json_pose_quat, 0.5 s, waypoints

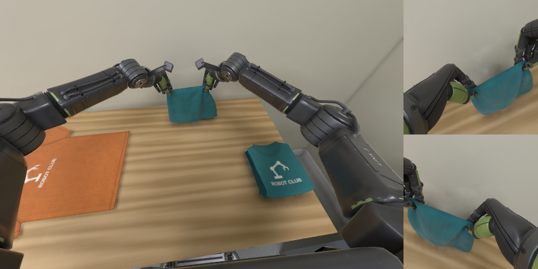R 696 -73 195, 20 29 -94, 98 2 21, 2, tips 13 36 125, 18 54 126, 4 54 126, -13 47 122, -27 49 110. L 689 79 192, 19 -31 -93, -98 1 -21, 2, tips 15 -35 125, 21 -52 126, 4 -52 126, -13 -47 121, -28 -49 109. Base. Head -5 50. Camera 102 -7 591, 64 -6 -77, -9 -100 0
{"right": {"position": [0.696, -0.073, 0.195], "rotation": [0.031, -0.677, -0.714, -0.177], "gripper": 0.002, "thumb": [0.013, 0.036, 0.125], "index": [0.018, 0.054, 0.126], "middle": [0.004, 0.054, 0.126], "ring": [-0.013, 0.047, 0.122], "little": [-0.027, 0.049, 0.110]}, "left": {"position": [0.689, 0.079, 0.192], "rotation": [0.038, 0.678, -0.711, 0.182], "gripper": 0.002, "thumb": [0.015, -0.035, 0.125], "index": [0.021, -0.052, 0.126], "middle": [0.004, -0.052, 0.126], "ring": [-0.013, -0.047, 0.121], "little": [-0.028, -0.049, 0.109]}, "base": [0.000, 0.000, 0.000], "head": [-0.088, 0.872]}

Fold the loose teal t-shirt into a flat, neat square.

{"right": {"position": [0.637, -0.073, 0.164], "rotation": [0.009, -0.657, -0.728, -0.195], "gripper": 0.000, "thumb": [0.017, 0.059, 0.116], "index": [0.019, 0.038, 0.120], "middle": [0.005, 0.048, 0.123], "little": [-0.027, 0.050, 0.109]}, "left": {"position": [0.630, 0.080, 0.162], "rotation": [0.016, 0.659, -0.726, 0.195], "gripper": 0.000, "thumb": [0.017, -0.061, 0.116], "index": [0.020, -0.037, 0.120], "middle": [0.005, -0.045, 0.122], "ring": [-0.013, -0.046, 0.121], "little": [-0.027, -0.049, 0.109]}, "head": [-0.090, 0.872]}
